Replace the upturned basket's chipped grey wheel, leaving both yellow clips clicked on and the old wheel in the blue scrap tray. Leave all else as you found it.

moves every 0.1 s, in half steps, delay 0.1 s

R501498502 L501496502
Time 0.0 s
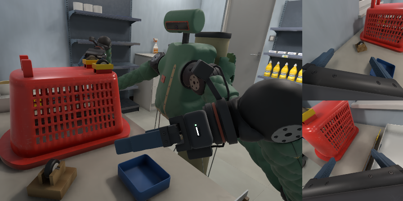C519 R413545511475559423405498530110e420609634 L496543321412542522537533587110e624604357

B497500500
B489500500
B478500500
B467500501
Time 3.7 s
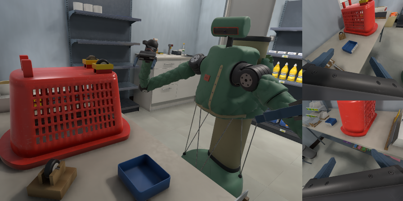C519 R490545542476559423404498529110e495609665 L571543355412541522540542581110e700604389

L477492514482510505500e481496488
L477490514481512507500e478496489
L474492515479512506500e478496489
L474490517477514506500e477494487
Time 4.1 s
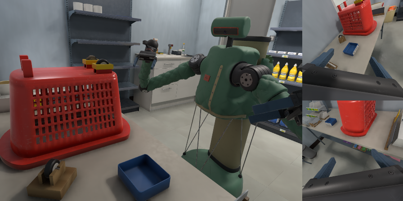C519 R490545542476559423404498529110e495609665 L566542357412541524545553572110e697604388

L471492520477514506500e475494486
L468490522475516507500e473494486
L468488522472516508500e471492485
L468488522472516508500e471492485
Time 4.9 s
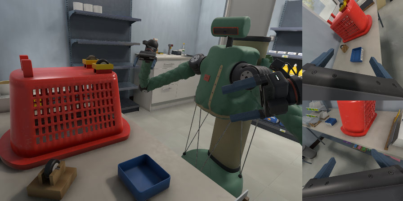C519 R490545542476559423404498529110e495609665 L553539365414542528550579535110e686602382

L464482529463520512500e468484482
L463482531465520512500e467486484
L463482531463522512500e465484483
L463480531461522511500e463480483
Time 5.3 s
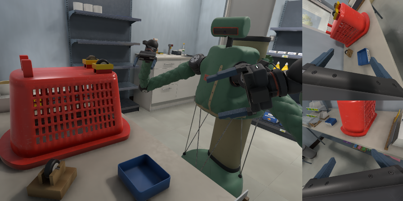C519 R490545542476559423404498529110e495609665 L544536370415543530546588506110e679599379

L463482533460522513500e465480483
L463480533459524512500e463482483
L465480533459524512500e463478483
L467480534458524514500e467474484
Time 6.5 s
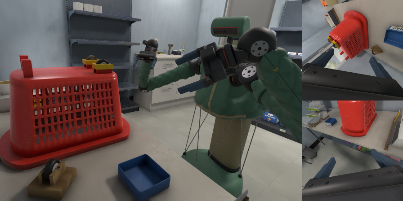C519 R490545542476559423404498529110e495608665 L522526390419549532499553415110e660582369

L476480530452526515500e470468489
L479480529452528515500e472468489
L479480529452528515500e474464490
L479480529450528514500e471466491
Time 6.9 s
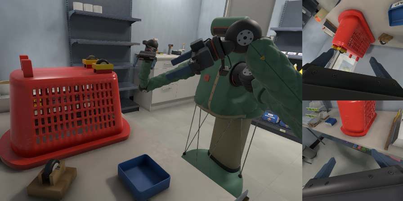C519 R490545542476559423404498529110e495608664 L516522396420551530477520405110e656575366

L481480528450526512500e473470492
L484482524452526513500e477468493
L487482523450528512500e481466492
L487484521450528512500e483464493
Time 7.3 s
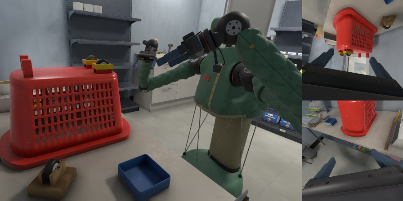C519 R490545542476559423404498529110e495608665 L512519401420554527458482411110e652567364

L487484521450528512500e485464493
L488484519453526511500e485466495
L490484518453526511500e487466496
L491484516451526510500e487466496
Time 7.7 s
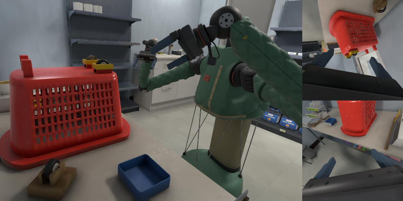C519 R490545542476559423404498529110e495608664 L509517405421557523445450433110e650558363

L494486513451526508500e489468496
L493486510453526509500e490468497
L495486509453526509500e494466498
L498488508454524507500e494468498
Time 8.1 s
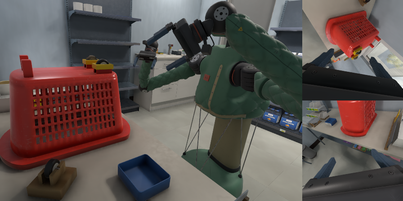C519 R490545542476559423404498529110e495608665 L507514407421558518439428466110e649550362

L498486508454524507500e494470498
L498490506456524506500e494474498
L497488503456524506500e494472498
Re502500499 L499488502459524504500e498470499
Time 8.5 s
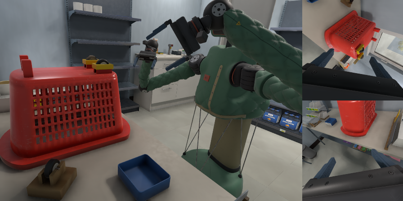C519 R490545542476559423404498529110e495609664 L506513408421560513440420503110e650543362

L502488501459522504500e502472501
L502490499461520505500e504474501
L501490498461520503500e502474501
L502490499461520503500e499474502
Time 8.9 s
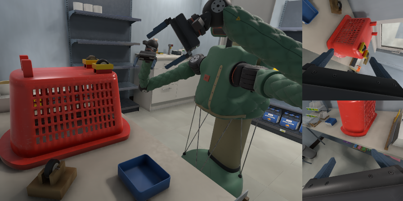C519 R490545542476559423404498529110e495608665 L506511408421560508446424536110e652537362

L503492497462520501500e498480501
L505492497464520502500e504480501
L503492497466518500500e502482501
L506492495466518500500e504482501
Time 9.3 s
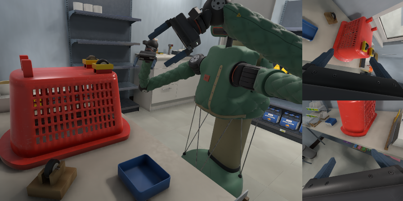C519 R490545542476559423404498528110e495608665 L506510406421561503454437563110e654532362

L506494495468516501500e504486501
L506492495468516501500e501482502
L506492495471514499500e501480502
L506492494473514498500e501482502
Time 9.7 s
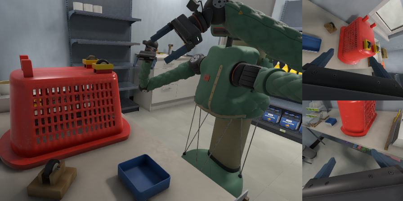C519 R490545542476559423404498528110e495608665 L507509405421561498463454581110e656528363

L506492494475514499500e504488501
L506494495477514499500e504490501
L504494495477512499500
L506492495477510499500e499488502
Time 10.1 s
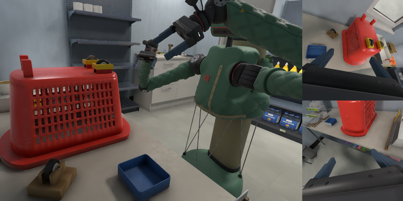C519 R490545542476559423404498529110e495608665 L507508403421561495471470591110e658525363

L505494497479510500500e501486502
L505494497482510499500
L506496495484508499500
L504496495486508498500e496494501
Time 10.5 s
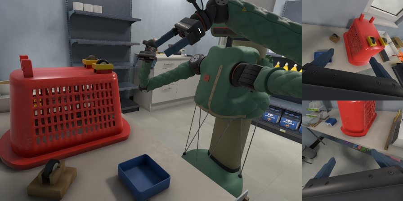C519 R490545542476559423404498528110e495608665 L508508402421560492478484596110e660523364

L503494497488508498500
L504494499488506498500
L504496499490504499500e498492501
L504496501492504500500
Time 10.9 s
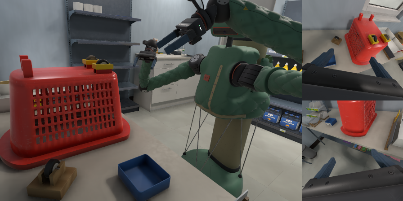C519 R490545542476559423404498528110e495608665 L509508400421561490483494598110e661522364

L504494501494504500500
L502496501494502500500
hold
L501496502498502499500
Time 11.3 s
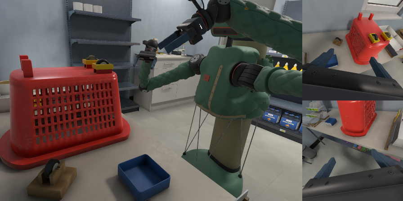C519 R490545542476559423404498529110e495608665 L509507400421560489486499599110e662521364

hold
hold
hold
L501498502
hold
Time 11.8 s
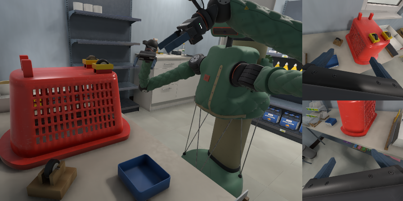C519 R490545542476559423404498528110e495608665 L509507400421560490487500599110e662521364

L503494505
hold
hold
hold
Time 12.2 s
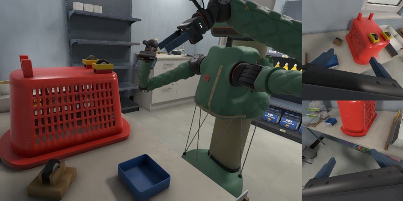C519 R490545542476559423404498528110e495608665 L509507400421560490487500599110e662521364

R493492488500502500468 L488498507
R485486473500506500500 L472498510
R477482458500508500500 L456500514e452478500
R471480449500510500500 L447500515499500498500
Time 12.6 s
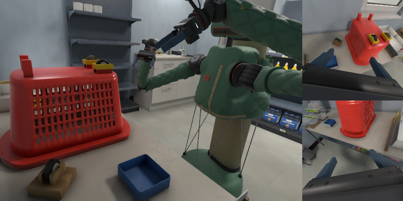C519 R488543538474559424405498531091e492607661 L505507401421560490487500599110e659521364

R465474437500514500500 L433498519499502496500
R460468425498516499500 L418500523
R454464417498518499500e454474396 L407500524501502498500
R452466416500518500500e459472395 L406500526501502498500
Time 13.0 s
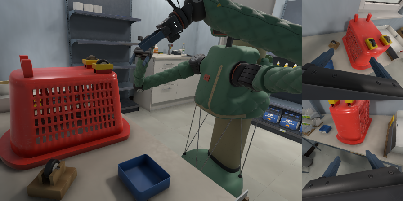C519 R480538523467559427409498540078e483602646 L490508404423563490488500599110e645515364

R453464413500518500500 L406498528499502496500
R453462413498518499500 L406500528499502496500e398478519
R453464415498518499500 L408500526e403478523
R454464417500518500500 L409498524501502498500e404482525
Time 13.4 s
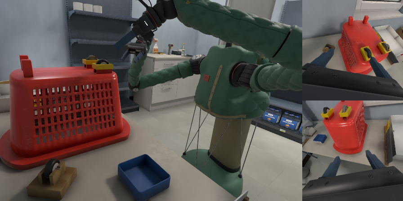C519 R469532505458560432414499552078e475594624 L469509409425565492489500599110e625510367

R455464415500518500500 L406498526501502498500e399486530
R453462415498518499500 L406500526499502498500e398488534
R453464415498518501500 L406500526499502498500e401492537
R452462412499518502500e483430440 L404500527499502498500e397494542
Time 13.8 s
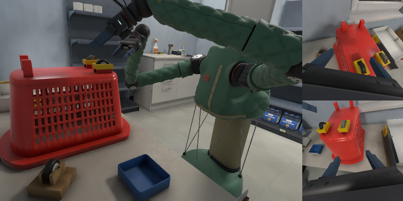C519 R459525486450560438422500562078e470585606 L450510414426567493491500600110e607506373

R452464412500518500500e483424447 L406504526501502496500e399498544
R452462418498518499500 L409508524e402502546
R454468417498518499500 L421520520499502498500e416510541
R452472416498518499500e497432443 L431534514499502498500e426518536
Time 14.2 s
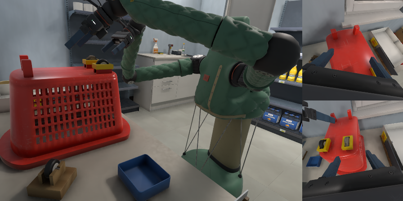C519 R449518467442560445431500572078e467570591 L430512418428569495492500600110e588504381

R453490429500516500500e497442461 L447542509499502498500
R454508451499514502500e502478471 L463540505
R468520469498510499500 L475532505500502500500
R479516487498506499500 L487522502
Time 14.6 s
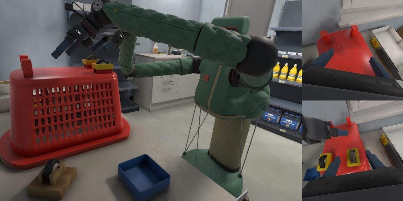C519 R439518453436560452439499579078e467559581 L419521419429570495494500600110e578506386

R490506497 L494508505500500500500
L501498504
hold
R501498502
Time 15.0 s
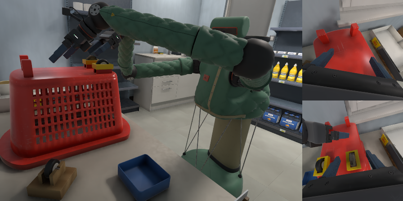C519 R437520452436560453441500580078e467559580 L418524420429570496494500600110e576508387

hold
R501498502500502500500
R500502500500502500484 L501500502
R499510496 L504508501
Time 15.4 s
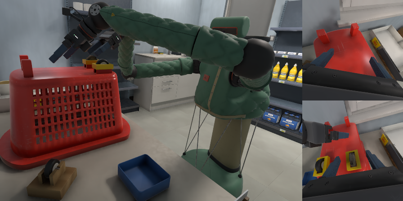C519 R437520452435560453441500581078e467559580 L418524419429570496494500600110e576508387

R498526493 L504520499
R495542490 L502534499501502498500
R493544489 L502536499
R495534496 L502528501
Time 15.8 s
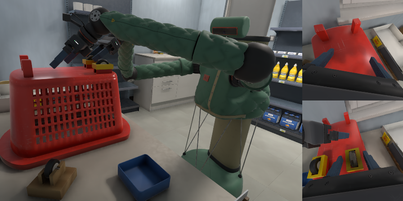C519 R436527450436560453441500581062e468562580 L418530419430571497495500600110e577510386

R500518500498500499460 L504514501
R503506503500500500460 L503506503
R503498503500500500460 L501504502
R501498502500500500490 L501512502
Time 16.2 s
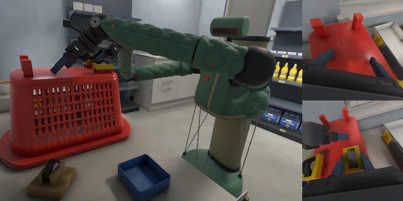C519 R436531449435560453441500581045e468565580 L418533418430571497495500600110e577513385

R501498502500500500490 L501518502e488512505
R501498502500500500490 L501528502
L499532502
L498534501
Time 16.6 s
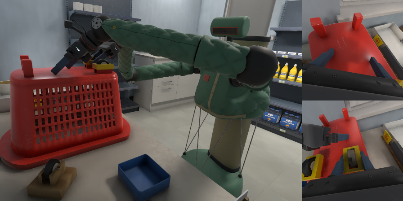C519 R436531449435560453441500581045e468566580 L419533419428569496495500600110e578513384

hold
hold
hold
hold
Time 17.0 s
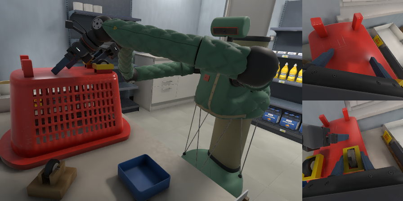C519 R436531449435560453441500581045e468566580 L419533419428569496495500600110e578513384

hold
hold
hold
R499488502
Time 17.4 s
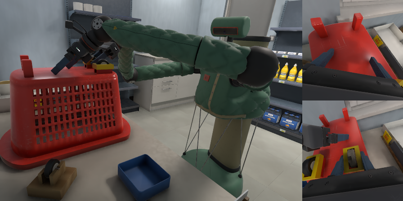C519 R436531449435560453441500581045e468566580 L419533419428569496495500600110e578513384

R499478502
R499462502
R501452502
R501442502
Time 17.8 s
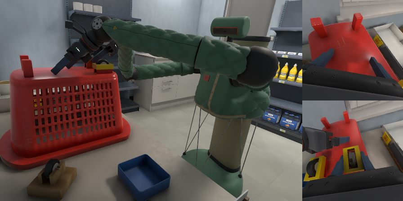C519 R436526449435560453441500581045e468563579 L419533419428569496495500600110e578513384

R495432511 L498532501
R480440538 L497522503
R467458567 L497508503
R454480590 L496478505
